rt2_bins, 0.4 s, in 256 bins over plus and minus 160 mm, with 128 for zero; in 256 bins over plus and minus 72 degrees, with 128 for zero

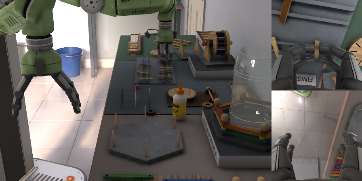R 461 -417 129, 0 0 -100, 89 45 0, 126, tips 18 -74 147, 18 74 147, -18 74 147, -18 -74 147. L 530 381 11, 0 0 -100, -42 91 0, 5, tips 18 10 131, 18 -11 131, -18 -11 131, -18 10 131. Base. Camera 951 -1079 503, -33 86 -39, 93 35 -1

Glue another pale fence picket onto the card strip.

0 128 128 128 128 128 128 0 128 128 128 128 128 128 128 128 128 128 128 128 128 128 132 128 128 128 255 128 128 126 128 130 126 128 130 126 128 126 126 128 128 128
